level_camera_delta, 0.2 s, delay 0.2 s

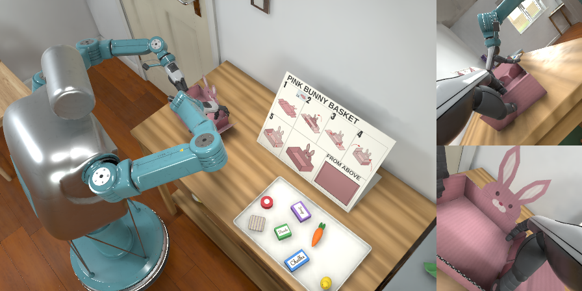R -138 1227 943, -3 100 -2, 81 4 58, 96, tips 14 -38 105, 21 80 125, 2 121 122. L -248 1234 1095, 24 91 -33, -53 41 74, 0, tips 15 -44 123, 16 -64 125, 7 -45 63. Base. Camera 1268, -7 83 56, 100 8 0

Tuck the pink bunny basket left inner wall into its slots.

R500507500501500499500t501502502i500500501m501492503 L502500497516501512500t505474486i504525489 B500500500
